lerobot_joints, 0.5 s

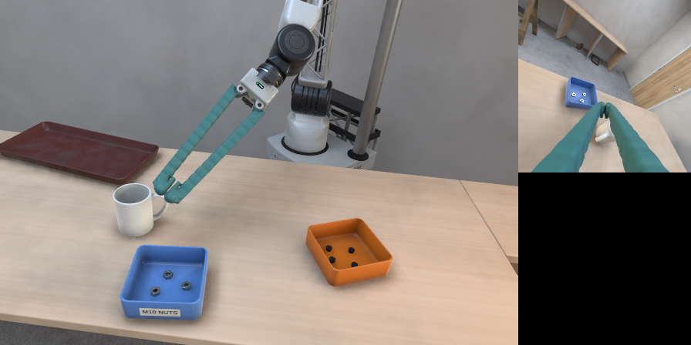R joints -35 15 121 71 -26 88, 908 398 143, 83 9 -55, 44 -72 54, 0. Torso joints 175. Camera 1195 986 602, -56 -63 -54, -77 63 7
{"j1.pos": -35.4, "j2.pos": 15.4, "j3.pos": 120.6, "j4.pos": 71.0, "j5.pos": -25.6, "j6.pos": 87.5, "grip.pos": 0, "t1.pos": 175.2}

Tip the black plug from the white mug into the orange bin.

{"j1.pos": -35.5, "j2.pos": 13.7, "j3.pos": 118.9, "j4.pos": 93.6, "j5.pos": -26.9, "j6.pos": 83.9, "grip.pos": 31, "t1.pos": 175.2}
